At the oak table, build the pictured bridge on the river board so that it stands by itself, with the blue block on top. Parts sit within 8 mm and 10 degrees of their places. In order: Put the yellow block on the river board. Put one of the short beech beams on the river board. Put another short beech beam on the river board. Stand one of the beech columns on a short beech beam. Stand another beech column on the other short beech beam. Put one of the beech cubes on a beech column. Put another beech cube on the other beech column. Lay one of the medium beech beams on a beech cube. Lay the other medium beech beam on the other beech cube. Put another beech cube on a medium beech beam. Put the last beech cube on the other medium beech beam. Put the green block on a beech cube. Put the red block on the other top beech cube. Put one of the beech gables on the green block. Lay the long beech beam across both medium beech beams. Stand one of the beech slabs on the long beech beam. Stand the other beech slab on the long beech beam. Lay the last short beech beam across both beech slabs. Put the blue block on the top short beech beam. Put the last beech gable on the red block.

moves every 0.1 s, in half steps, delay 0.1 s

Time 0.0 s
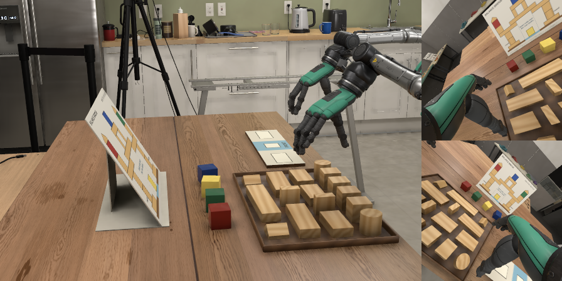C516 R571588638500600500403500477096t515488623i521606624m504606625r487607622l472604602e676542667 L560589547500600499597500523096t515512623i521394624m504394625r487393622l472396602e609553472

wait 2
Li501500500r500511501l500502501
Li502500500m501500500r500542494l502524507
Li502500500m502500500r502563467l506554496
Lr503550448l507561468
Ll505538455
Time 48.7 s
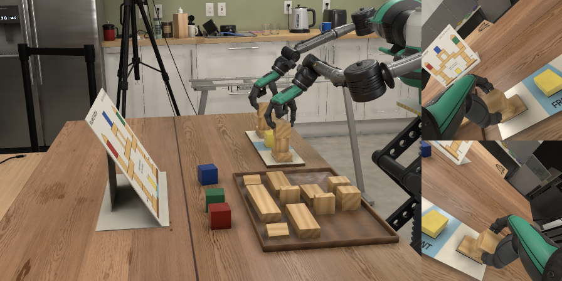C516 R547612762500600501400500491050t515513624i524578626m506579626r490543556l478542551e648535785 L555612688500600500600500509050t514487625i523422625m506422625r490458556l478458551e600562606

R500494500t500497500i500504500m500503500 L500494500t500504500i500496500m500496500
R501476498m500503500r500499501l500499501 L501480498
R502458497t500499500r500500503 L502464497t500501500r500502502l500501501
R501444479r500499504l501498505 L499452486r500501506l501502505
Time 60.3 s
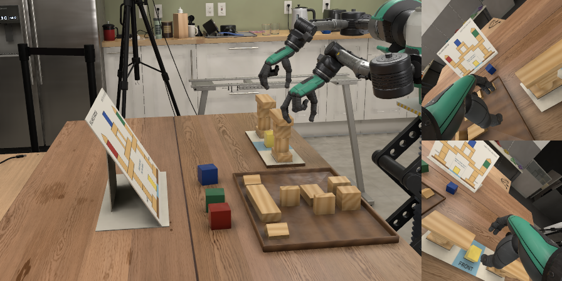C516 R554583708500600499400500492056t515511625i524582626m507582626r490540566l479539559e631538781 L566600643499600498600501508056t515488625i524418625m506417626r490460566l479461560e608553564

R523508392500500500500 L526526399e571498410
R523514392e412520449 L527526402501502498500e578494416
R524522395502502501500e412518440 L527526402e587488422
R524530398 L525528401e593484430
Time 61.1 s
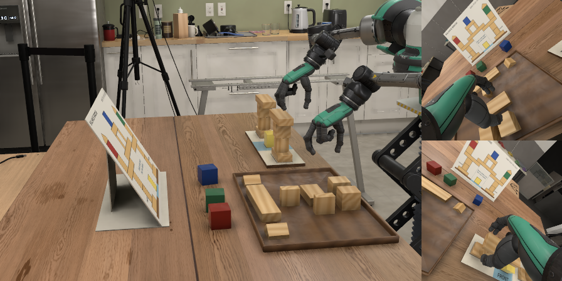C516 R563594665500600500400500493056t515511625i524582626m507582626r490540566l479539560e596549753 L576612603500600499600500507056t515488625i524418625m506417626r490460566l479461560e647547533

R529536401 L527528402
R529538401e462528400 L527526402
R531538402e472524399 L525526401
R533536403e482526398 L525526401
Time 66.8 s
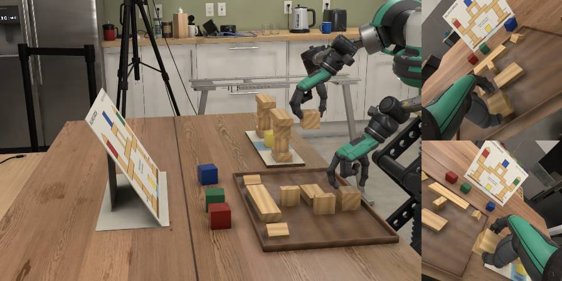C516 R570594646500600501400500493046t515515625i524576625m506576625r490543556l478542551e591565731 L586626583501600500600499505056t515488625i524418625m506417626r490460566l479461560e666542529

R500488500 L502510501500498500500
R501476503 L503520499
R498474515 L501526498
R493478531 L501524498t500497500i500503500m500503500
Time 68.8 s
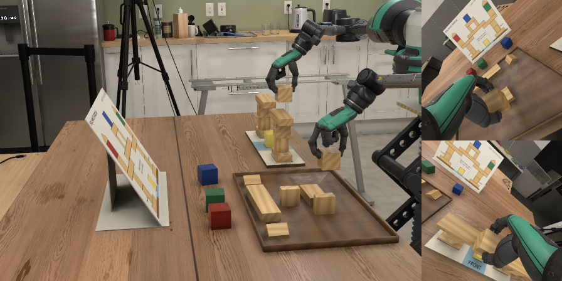C516 R556585714500600500400500492046t515515625i524576625m506576625r490543556l478542551e634540782 L574608611501600500600499507046t515484624i524423625m506423625r491459557l479460552e641548535

R485496580 L464462590e401510552
R485496580497498501500 L464462590e404504559
R485496580 L466462592499498502500t501485498r500499499l500499499e409502566
R482496580500500500500 L469462594e416502573
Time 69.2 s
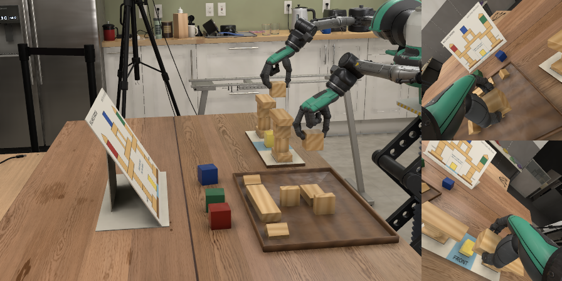C516 R554585730500600499400500491046t515515625i524576625m506576625r490543556l478542551e646532785 L567602628500600499600500508046t515484624i524423625m506423625r490458557l478459552e621550548

R482496580 L472460593e425496578
R485498580 L475462592502498501500e433494581
R485496580 L477462593e439492585
R485496580 L478462594e446490589
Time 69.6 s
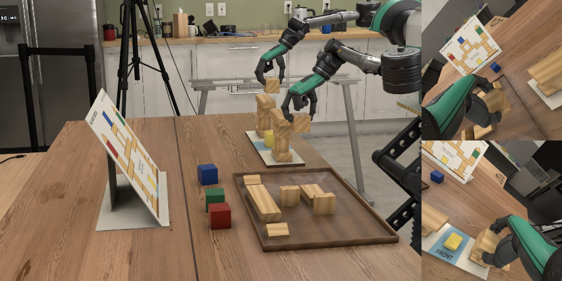C516 R550584747500600499400500492046t515515625i524576625m506576625r490543556l478542551e652527785 L562593648500600500600500509046t515484624i524423625m506423625r490458556l478458551e606549566

R485498580 L480462595e454486591
R486502578 L482466596e462486594
R484506572 L484472593e469486594
R487510564 L486484585e479490585
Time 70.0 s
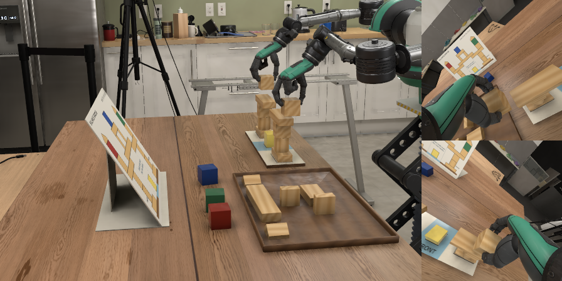C516 R547585766500600499400500492046t515515625i524576625m506576625r490543556l478542551e653526785 L558586671500600499600500509046t515484624i524423625m506423625r490458556l478458551e597546586

R490516548 L490502564
R494520529 L492518540
R497518512 L497522517
R501512503 L501514503
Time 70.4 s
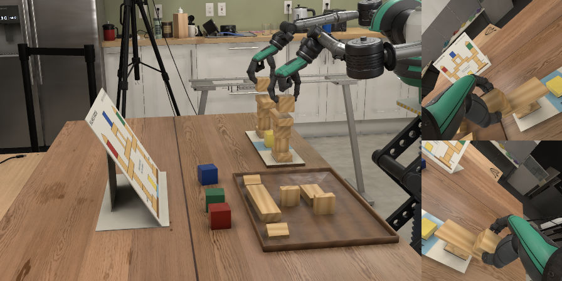C516 R546589772501600499400501491046t515515625i524576625m506576625r490543556l478542551e652527785 L556589679500600499600500509046t515484624i524423625m506423625r490458556l478458551e596546596

R501508498 L501508498
L501504498500498500500
hold
R502500501500498500500 L500500500
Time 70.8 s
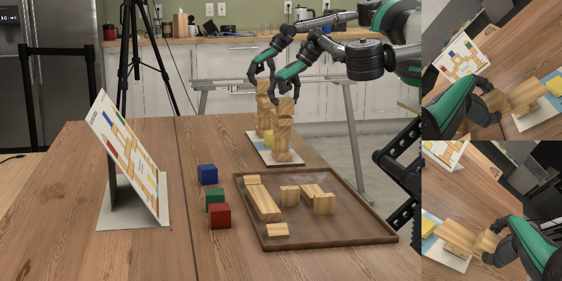C516 R546590771500600499400500492046t515515625i524576625m506576625r490543556l478542551e652527785 L556590679500600500600500510046t515484624i524423625m506423625r490458556l478458551e596547596

hold
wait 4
R501498498
hold
R501498498t502516498i499492499m501493499
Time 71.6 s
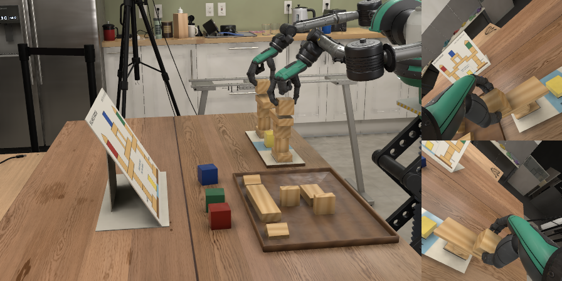C516 R546590771500600499400500491046t515515625i524576625m506576625r490543556l478542551e652527785 L556590679500600500600500510046t515484624i524423625m506423625r490458556l478458551e596547596

Lt500485498i499508499r500499500
hold
L501500498
R500506500 L501508498
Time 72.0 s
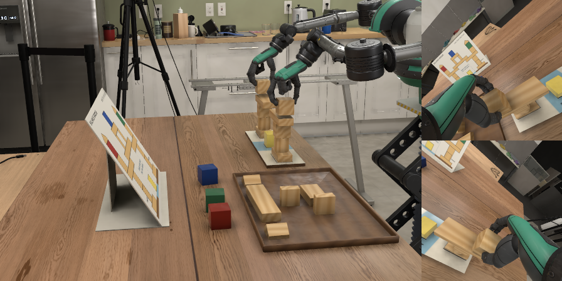C516 R546590771500600499400500491046t515516625i524576626m507577626r490543556l478542551e652527785 L556591679500600500600500510046t514484624i524423625m506423625r490457556l478458551e596547596

R500516500497502501500t501511498i499494499m500494499 L501514498499502502500t500488498i499505499m500506499
R501514498t500504500i500498500m500498500 L500512500t500496500i500502500m500502500
R501506498t500499500i500501500m500501500 L500506500t500501500i500499500m500499500
Rt500499500 Lt500501500i500499500m500499500
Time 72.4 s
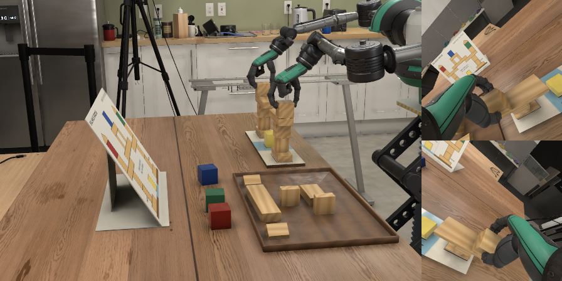C516 R546593771500600498400500491049t515514625i524578626m507578626r490543556l478542551e652527785 L556593679499600499600501509049t514486625i524422625m506422626r490457556l478458551e596548596

Rt500499500i500502500m500502500 Lt500502500i500498500m500498500
R500498500t500498500i500503500m500503500 L500496500t500502500i500498500m500498500
R500494500t500496500i500505500m500505500r500499501l500499501 L500494500t500504500i500496500m500496500
R500476500t500498500i500503500m499503500r500499502l500500503 L500482500t500503500i500497500r500501502l500501501
R499458497r500498506l500499504 L501468498t501501500r500500504l501502505
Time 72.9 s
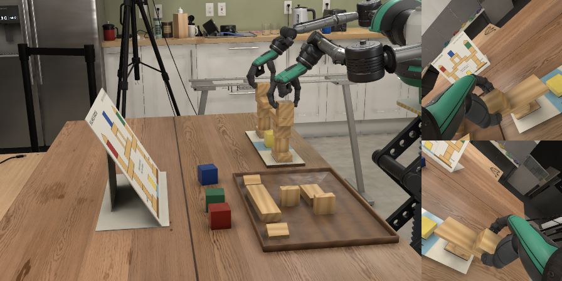C516 R546591771500600498400500492057t515511625i524582626m507582626r490543557l478541552e652527785 L556591679499600499600501509056t514489625i524418625m506418626r490457557l478458551e596548596

R496450479r500499504l501497504 L498456492r500501504l500501503
R491454457r500498506l501498504 L494456480r500503504l501502504
R483472431r500499505l501499504 L485468458r500502504l501502503e501482463
R478496409l500500502 L478486440r500501505e506488448
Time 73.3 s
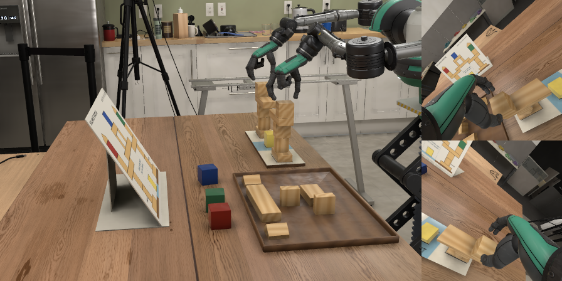C516 R544582765500600498400500492056t515511625i524582626m506582626r490540563l479539557e650528785 L555583676499600499600501509056t515489625i524418625m506417626r490460561l479461556e596544592

R475516398l500500502 L473506428l500500502e512500437
R474524396r500500501 L470516421
R476530397501502498500 L471528420501498498500l500500501
R478530398 L473532421l500500501
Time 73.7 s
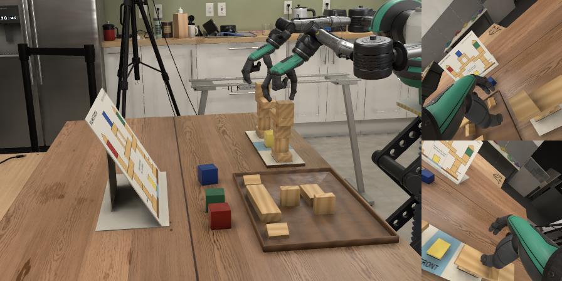C516 R538587741501600498400501492056t515511625i524582626m506582626r490540566l478539560e637538783 L548586658499600500600501510056t515489625i524418625m506417626r490460566l479461558e599545578

R477532399502502501500e432548473 L473534421
R475532398e428546464 L470534421
R476530397501502503500e430548458 L472534422500498500500
R478534398e431548452 L473534421
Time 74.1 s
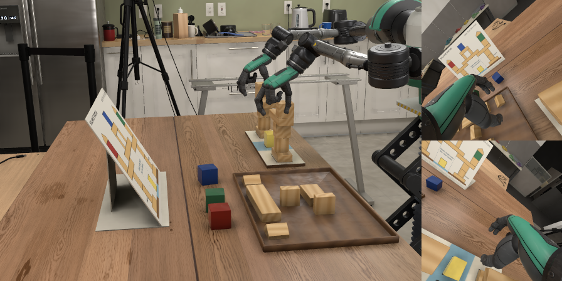C516 R533593721501600499400501493056t515511625i524582626m506582626r490540566l478539560e622549776 L543593643500600500599500510056t515489625i524418625m506417626r490460566l479461559e605548566

R477534399500502500500 L471534420
R477532399500502500500 L470532421499498502500
R477530399502502501500 L472532422e527502467
R477532399502502501500 L472532422500498500500e526500469
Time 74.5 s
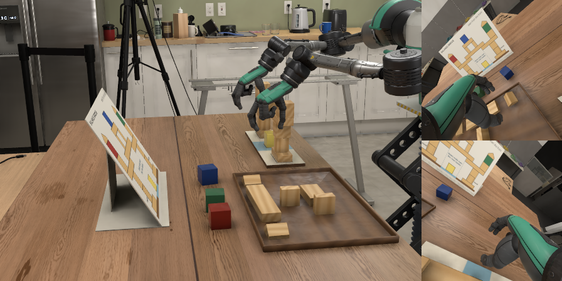C516 R527601697501600500400501495056t515511625i524582626m506582626r490540566l478539560e608559763 L535601624500600499599500511056t515489625i524418625m506417626r490460566l479461559e612550558

R477532399 L470530421e524502472
R478532398501502503500 L473534421500498500500e523506477
R475530398 L472534422
R477532399500502500500 L472534422
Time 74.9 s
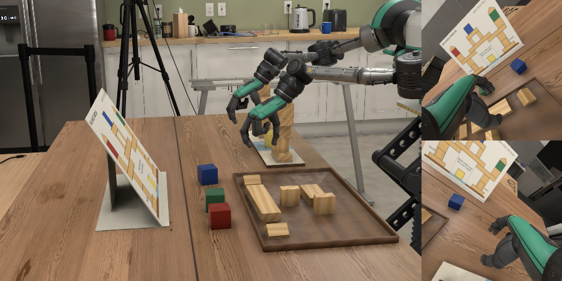C516 R521608675500600501400500496056t515511625i524582626m506582626r490540566l478539560e597565745 L529608607500600499599500512056t515489625i524418625m506417626r490460566l479461559e617551552

R478534400500502500500 L474536423
R477534399 L474536423
R477538402e479506403 L474538426500498500500
R478542409e485502405 L476542434
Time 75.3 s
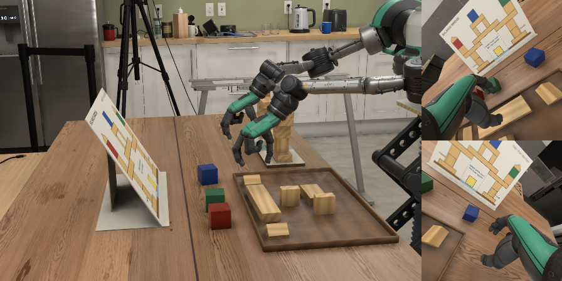C516 R516616653501600501400501497056t515511625i524582626m506582626r490540566l478539560e591568723 L523617591501600500599499513056t515489625i524418625m506417626r490460566l479461559e620553550

R483544431 L483540455
R489540456 L490534473
R495530481 L496524488
R498518496 L499516497
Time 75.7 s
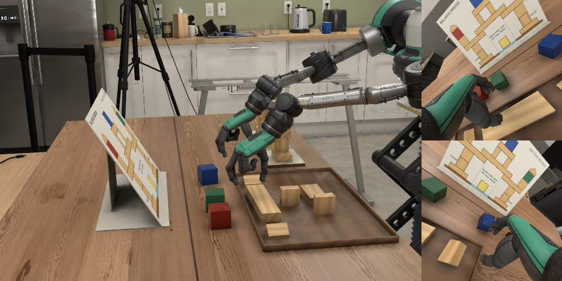C516 R513623642500600501400500497056t515511625i524582626m506582626r490540566l479539560e590569710 L520624584501600500599499513056t515489625i524418625m506417626r490460566l479461559e620556551

R500510504 L500508500
R501506503 L502504501
hold
hold
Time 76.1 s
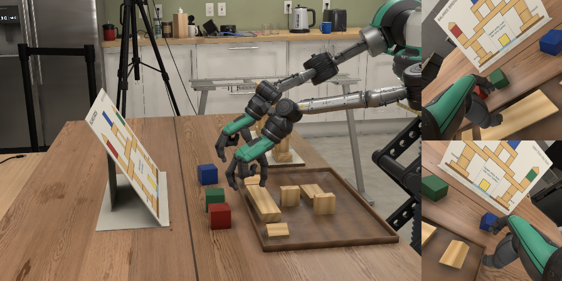C516 R513626642500600501400500497056t515511625i524582626m506582626r490540566l479539560e591569710 L520626584500600500599500513056t515489625i524418625m506417626r490460566l479461559e620556551

L500500500
hold
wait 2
B503506500
B508518500
